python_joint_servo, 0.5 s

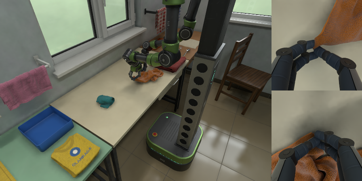R joints -13 0 69 40 -56 99, 436 -88 163, -1 -5 -100, -27 -96 5, 0, tips 0 -2 142, 12 4 145, -12 5 146. L joints -8 -10 91 28 -95 45, 378 132 221, 22 0 -98, -73 -67 -16, 0, tips 0 3 141, 12 -8 145, -12 -2 143. Torso joints 792. Base. Camera -282 1031 979, 46 -64 -62, -82 -57 -3
right.servo_j([-0.220, 0.003, 1.206, 0.694, -0.986, 1.729])
right.gripper.move(0.000)
right.move_thumb(0.000, -0.002, 0.142)
right.move_index(0.012, 0.004, 0.145)
right.move_middle(-0.012, 0.005, 0.146)
left.servo_j([-0.135, -0.178, 1.580, 0.488, -1.663, 0.791])
left.gripper.move(0.000)
left.move_thumb(0.000, 0.003, 0.141)
left.move_index(0.012, -0.008, 0.145)
left.move_middle(-0.012, -0.002, 0.143)
torso.move(0.792)
base.move(0.000, 0.000, 0.000)

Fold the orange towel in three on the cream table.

right.servo_j([-0.217, -0.017, 1.274, 0.681, -1.031, 1.748])
right.gripper.move(0.008)
right.move_thumb(0.000, -0.016, 0.146)
right.move_index(0.012, 0.012, 0.147)
right.move_middle(-0.012, 0.011, 0.147)
left.move_thumb(0.000, -0.014, 0.131)
left.move_index(0.012, 0.009, 0.136)
left.move_middle(-0.012, 0.009, 0.137)
